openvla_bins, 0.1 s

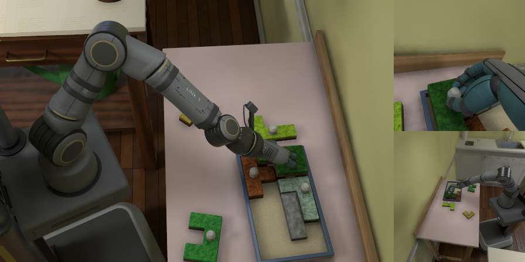R 222 57 1316, 41 8 91, 77 50 -39, 15, tips 13 25 104, 18 53 105, 3 53 104. Base. Camera 1215, -1 -54 -84

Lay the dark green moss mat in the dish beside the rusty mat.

128 128 128 128 128 128 1 128 128 128 128 128 128 128 128 128 128 128 128
